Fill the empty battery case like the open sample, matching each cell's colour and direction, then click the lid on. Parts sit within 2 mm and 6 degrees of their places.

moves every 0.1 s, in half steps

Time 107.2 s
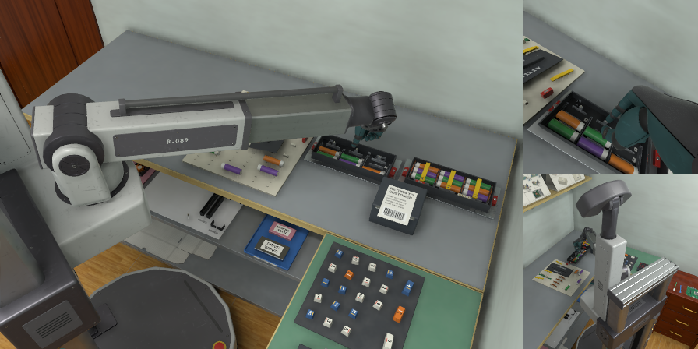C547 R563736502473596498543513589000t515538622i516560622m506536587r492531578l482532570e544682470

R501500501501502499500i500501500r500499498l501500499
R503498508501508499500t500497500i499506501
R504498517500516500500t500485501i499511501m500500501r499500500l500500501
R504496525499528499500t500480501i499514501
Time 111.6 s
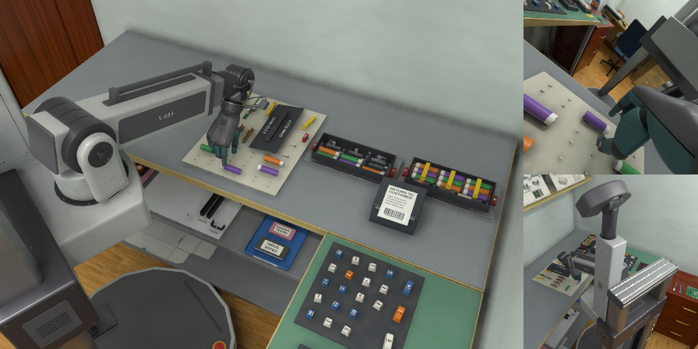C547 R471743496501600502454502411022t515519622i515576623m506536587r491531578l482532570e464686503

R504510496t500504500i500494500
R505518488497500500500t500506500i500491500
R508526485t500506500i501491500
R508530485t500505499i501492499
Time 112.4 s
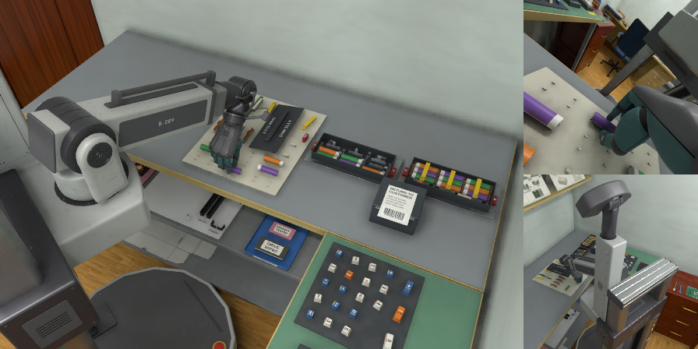C547 R472751493501600500454501411006t515529622i516564622m506536587r491531578l482532570e465693501

R501500501t499504500
Rt499505500
Rt500505500
Rt500500499i500498500
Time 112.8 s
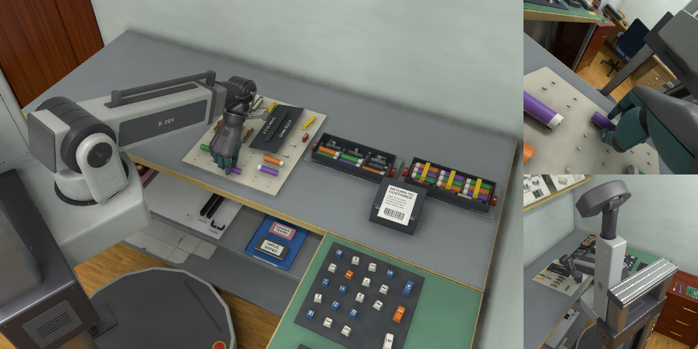C547 R472751493501600501454501411004t515533622i515569623m506536587r491531578l482532570e465693501

Rt501504498i501493499m500499499r500500499l501500499
Rt501509496i501488498m500498496r501499496l501500497
Rt502513495i502486497m500498496l502499496
Rt501512496m500498496r500499496l502499496
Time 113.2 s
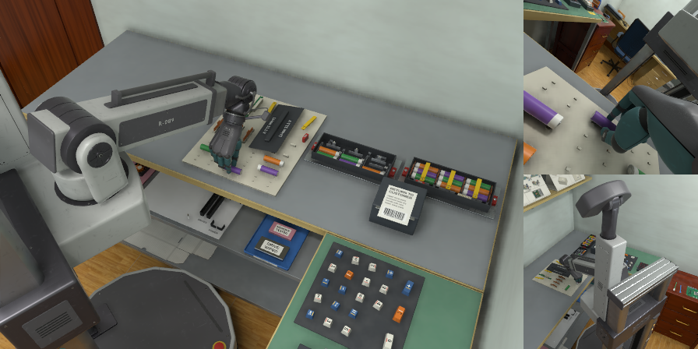C547 R472751493501600501454501411000t515535621i516563622m506535585r492531576l482532568e465693501

Rm500498496r500499496l502500496
Rm500498496r500499496l501499496
Rm500499496r500499496l501499496
R501496499m500499496r500499496l501499496
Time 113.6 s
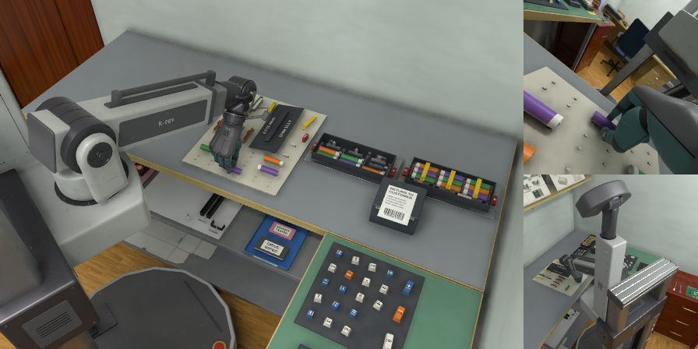C547 R472751493501600501454501411000t515535621i516563622m506533579r492530572l483530562e465693501

R503490500m500499496r500499496
R504476498m500499496r500499496l500500498
R510464498500496500500m501499496r500499496l500501498
R534454498501484501500
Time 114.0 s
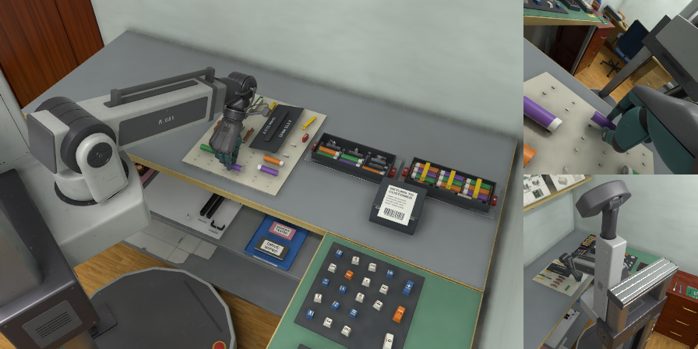C547 R472747493501600501455501411000t515535621i516563622m507532575r492528568l483530559e465689501

R562452500503470500500m500500497r500500497l500501499
R591456504506454500500
R609462508508444500500
R617476512508438500500m500501498r500501497
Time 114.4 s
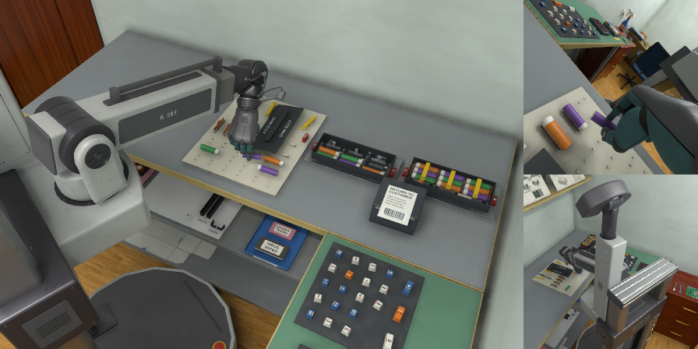C547 R489737493500600505483505402000t515535621i516563622m507532572r492528565l483531557e473681502

R620488514508436500500
R616496519507436501500
R611500520507436501500
R606500523509434502500
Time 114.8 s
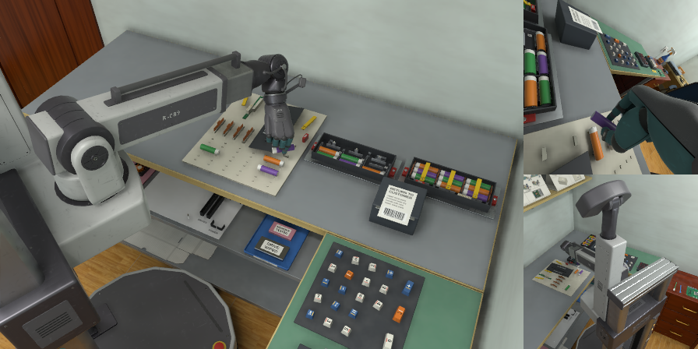C547 R510735497495600509523509403000t515535621i516563622m507533570r492529564l483531557e486678502

R602500525509434502500
R596502525507436504500
R590502526506436505500
R587502523506436505500
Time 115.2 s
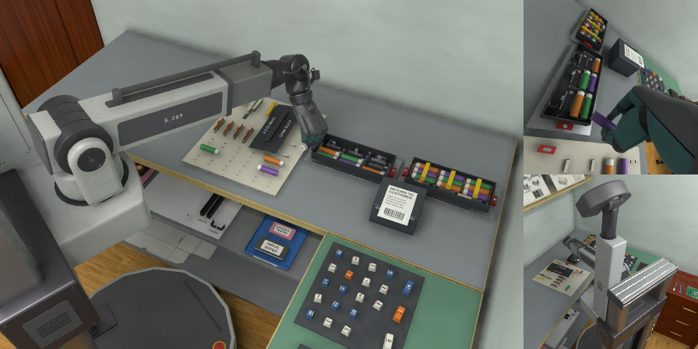C547 R532735502485599509568516428000t515535621i516563622m507533570r492529564l483531557e498677501

R580502522504434504500
R573502518503436506500
R570500515503436506500
R566500511503436506500
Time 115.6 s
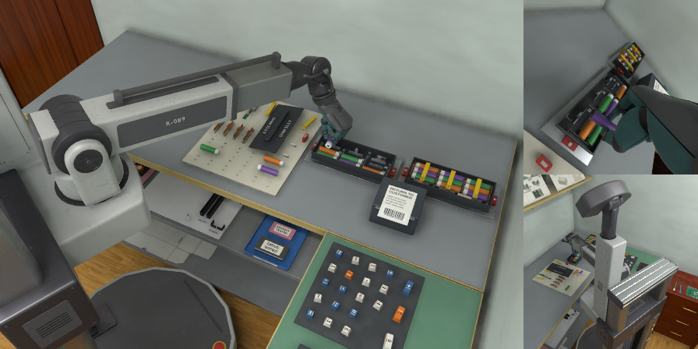C547 R546735505479598503590521461000t515535621i516563622m507533570r492529564l483531557e511677498

R560502506502436507500
R555502502500436508500
R555502496499434507500
R550500489497436506500
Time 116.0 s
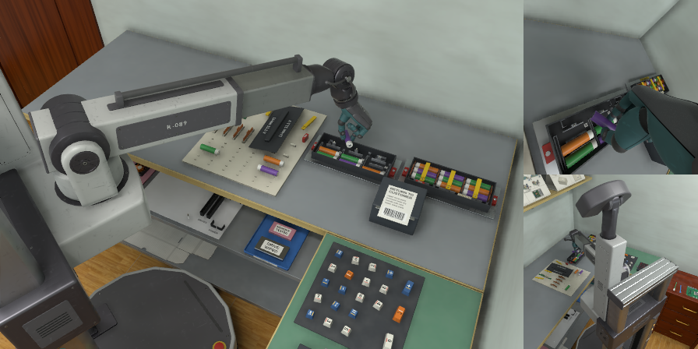C547 R559735506474596489596527511000t515535621i516563622m507533570r492529564l483531557e524676493

R547500484497436506500
R546502479497438506500
R546504474496438504500
R544510467493438505500
